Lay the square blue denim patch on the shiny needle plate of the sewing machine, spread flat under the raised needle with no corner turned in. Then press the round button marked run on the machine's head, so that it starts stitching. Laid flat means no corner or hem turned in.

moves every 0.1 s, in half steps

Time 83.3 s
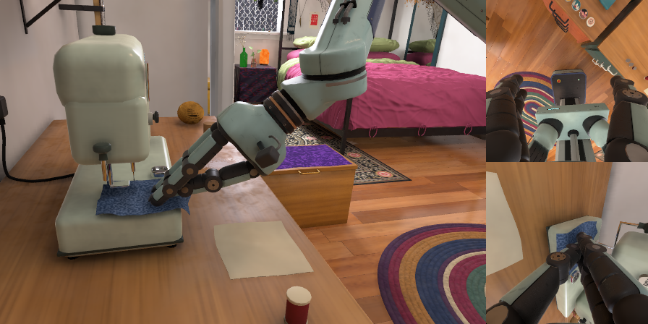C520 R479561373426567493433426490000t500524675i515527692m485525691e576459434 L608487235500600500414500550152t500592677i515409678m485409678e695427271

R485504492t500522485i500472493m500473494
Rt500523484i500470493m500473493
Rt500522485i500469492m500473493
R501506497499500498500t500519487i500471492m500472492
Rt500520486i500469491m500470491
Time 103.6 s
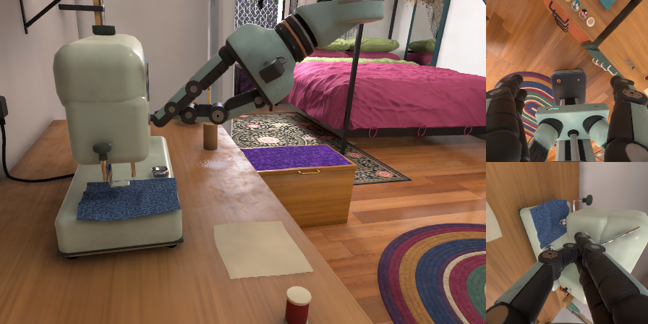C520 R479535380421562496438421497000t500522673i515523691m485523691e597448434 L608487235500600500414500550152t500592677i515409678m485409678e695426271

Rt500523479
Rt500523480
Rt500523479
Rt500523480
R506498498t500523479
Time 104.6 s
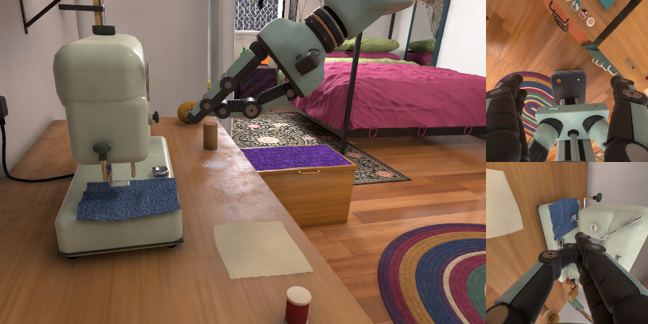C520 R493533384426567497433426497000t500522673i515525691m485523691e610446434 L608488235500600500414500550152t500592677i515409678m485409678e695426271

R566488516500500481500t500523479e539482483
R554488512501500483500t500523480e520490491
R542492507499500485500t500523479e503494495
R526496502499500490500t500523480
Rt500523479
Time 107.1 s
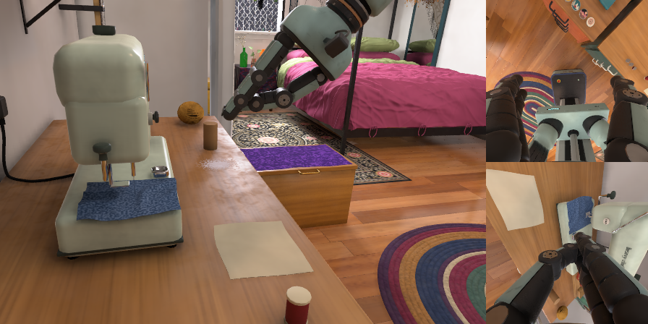C520 R504532387434575497425434496000t500522673i515525691m485523691e624443432 L608487235500600500414500550152t500592677i515409678m485409678e695426271

Rt500523480
Rt500523479
Rt500523480
Rt500523479
Rt500523480
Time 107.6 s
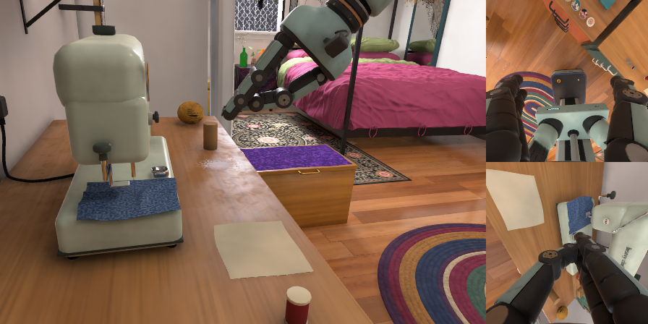C520 R504532387434575497425434496000t500522673i515525691m485523691e624443432 L608488235500600500414500550152t500592677i515409678m485409678e695426271

Rt500523479
Rt500523480
Rt500523479
Rt500523480
Rt500523479
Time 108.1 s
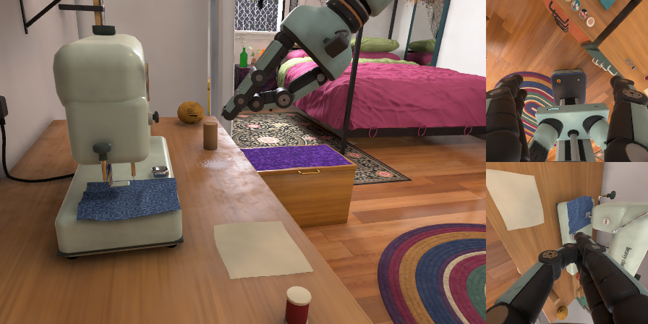C520 R504532387434575497425434496000t500522673i515525691m485523691e624443432 L608487235500600500414500550152t500592677i515409678m485409678e695426271

Rt500523480
Rt500523479
Rt500523480
Rt500523479
Rt500523480
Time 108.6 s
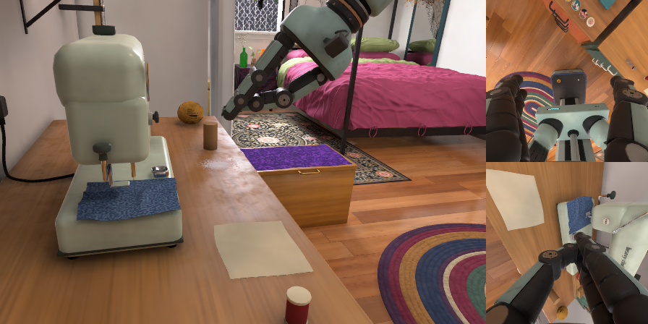C520 R504532387434575497425434496000t500522673i515525691m485523691e624443432 L608487235500600500414500550152t500592677i515409678m485409678e695426271

Rt500523479
Rt500523480
Rt500523479
Rt500523480
Rt500523479
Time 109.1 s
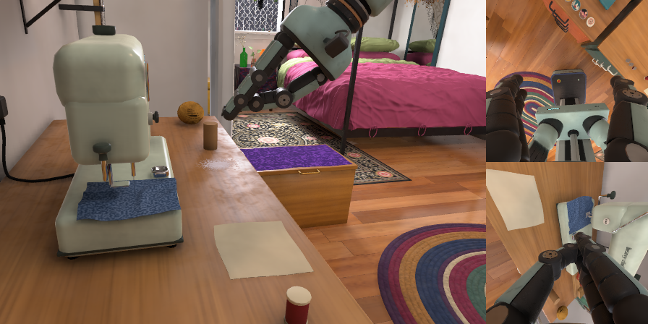C520 R504532387434575497425434496000t500522673i515525691m485523691e624443432 L608487235500600500414500550152t500592677i515409678m485409678e695426271

Rt500523480
Rt500523479
Rt500523480
Rt500523479
Rt500523480
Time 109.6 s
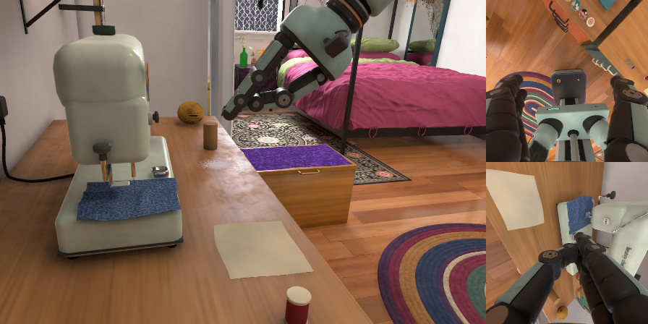C520 R504532387434575497425434496000t500522673i515525691m485523691e624443432 L608487235500600500414500550152t500592677i515409678m485409678e695426271

Rt500523479
Rt500523480
Rt500523479
Rt500523480
Rt500523479
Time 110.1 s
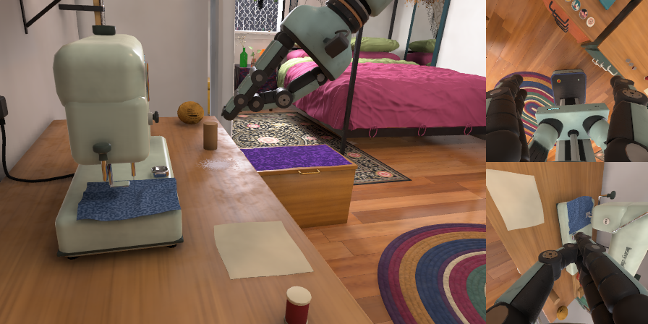C520 R504532387434575497425434496000t500522673i515525691m485523691e624443432 L608487235500600500414500550152t500592677i515409678m485409678e695426271

Rt500523480
Rt500523479
Rt500523480
Rt500523479
Rt500523480
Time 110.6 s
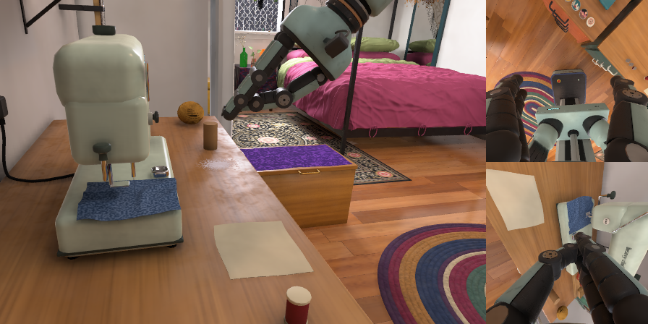C520 R504532387434575497425434496000t500522673i515525691m485523691e624443432 L608487235500600500414500550152t500592677i515409678m485409678e695426271

Rt500523479
Rt500523480
Rt500523479
Rt500523480
Rt500523479
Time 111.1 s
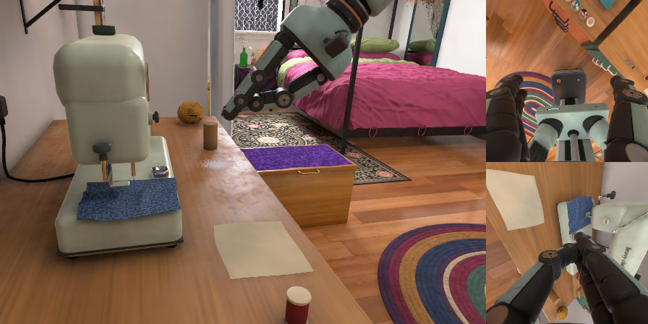C520 R504532387434575497425434496000t500522673i515525691m485523691e624443432 L608487235500600500414500550152t500592677i515409678m485409678e695426271

Rt500523480
Rt500523479
Rt500523480
Rt500523479
Rt500523480
Rt500523479
Rt500523480
Rt500523479
Rt500523480
Rt500523479
Rt500523480
Rt500523479
Rt500523480
Rt500523479
Rt500523480
Rt500523479
Rt500523480
Rt500523479
Rt500523480
done
